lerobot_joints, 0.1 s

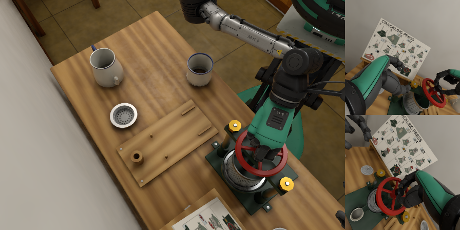R joints 85 25 -72 103 52 -88 60, 511 13 307, 0 0 -100, 98 19 0, 21, tips 15 27 124, 23 62 125, 6 62 124, -10 43 56, -22 42 51. L joints 24 71 -21 111 100 -30 46, 528 209 322, 15 -89 -42, -99 -17 0, 53, tips 14 -13 125, 23 -80 126, 6 -81 126, -10 -40 66, -21 -39 60. Torso joints 310. Base. Camera 791 -35 917, -33 -27 -91, -58 81 -3
{"right_j1.pos": 84.8, "right_j2.pos": 25.3, "right_j3.pos": -72.2, "right_j4.pos": 102.6, "right_j5.pos": 52.0, "right_j6.pos": -87.7, "right_j7.pos": 60.3, "right_grip.pos": 21, "right_thumb_x.pos": 15.5, "right_thumb_y.pos": 26.8, "right_thumb_z.pos": 124.1, "right_index_x.pos": 23.1, "right_index_y.pos": 62.4, "right_index_z.pos": 124.8, "right_middle_x.pos": 5.7, "right_middle_y.pos": 62.2, "right_middle_z.pos": 124.5, "right_ring_x.pos": -10.3, "right_ring_y.pos": 43.0, "right_ring_z.pos": 56.2, "right_little_x.pos": -21.9, "right_little_y.pos": 41.5, "right_little_z.pos": 50.7, "left_j1.pos": 23.5, "left_j2.pos": 70.9, "left_j3.pos": -20.6, "left_j4.pos": 111.1, "left_j5.pos": 100.3, "left_j6.pos": -29.8, "left_j7.pos": 45.7, "left_grip.pos": 55, "left_thumb_x.pos": 14.4, "left_thumb_y.pos": -12.8, "left_thumb_z.pos": 124.6, "left_index_x.pos": 23.5, "left_index_y.pos": -80.2, "left_index_z.pos": 125.9, "left_middle_x.pos": 6.4, "left_middle_y.pos": -80.6, "left_middle_z.pos": 125.7, "left_ring_x.pos": -9.8, "left_ring_y.pos": -40.4, "left_ring_z.pos": 66.2, "left_little_x.pos": -21.0, "left_little_y.pos": -38.7, "left_little_z.pos": 59.7, "t1.pos": 309.6, "forward.pos": 0.0, "left.pos": 0.0, "turn_left.pos": 0.0}

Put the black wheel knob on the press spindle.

{"right_j1.pos": 84.7, "right_j2.pos": 25.2, "right_j3.pos": -72.2, "right_j4.pos": 102.7, "right_j5.pos": 51.9, "right_j6.pos": -87.8, "right_j7.pos": 60.4, "right_grip.pos": 6, "right_thumb_x.pos": 16.5, "right_thumb_y.pos": 43.3, "right_thumb_z.pos": 119.8, "right_index_x.pos": 22.5, "right_index_y.pos": 54.9, "right_index_z.pos": 123.0, "right_middle_x.pos": 5.6, "right_middle_y.pos": 54.9, "right_middle_z.pos": 121.4, "right_ring_x.pos": -10.6, "right_ring_y.pos": 42.5, "right_ring_z.pos": 56.1, "right_little_x.pos": -21.5, "right_little_y.pos": 41.5, "right_little_z.pos": 50.6, "left_j1.pos": 23.5, "left_j2.pos": 70.9, "left_j3.pos": -20.6, "left_j4.pos": 111.1, "left_j5.pos": 100.3, "left_j6.pos": -29.8, "left_j7.pos": 45.7, "left_grip.pos": 55, "left_thumb_x.pos": 14.4, "left_thumb_y.pos": -12.8, "left_thumb_z.pos": 124.6, "left_index_x.pos": 23.5, "left_index_y.pos": -80.2, "left_index_z.pos": 125.9, "left_middle_x.pos": 6.4, "left_middle_y.pos": -80.6, "left_middle_z.pos": 125.7, "left_ring_x.pos": -9.8, "left_ring_y.pos": -40.4, "left_ring_z.pos": 66.2, "left_little_x.pos": -21.0, "left_little_y.pos": -38.7, "left_little_z.pos": 59.7, "t1.pos": 309.6, "forward.pos": 0.0, "left.pos": 0.0, "turn_left.pos": 0.0}
